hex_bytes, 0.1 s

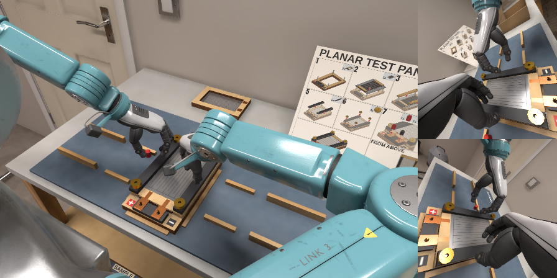R -35 512 454, 0 100 1, -33 0 94, 32, tips 15 23 124, 24 71 126, 6 70 126. L -139 512 523, -1 100 0, -97 -1 -26, 32, tips 16 -23 124, 24 -70 126, 6 -70 125. Base. Camera 614, 0 67 74, 100 0 0

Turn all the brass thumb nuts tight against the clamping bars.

8787B17FD8097FB656AAB8008008008008008008008008007AD7957FE80B7F465FAAE800800800800800800800800800800800800
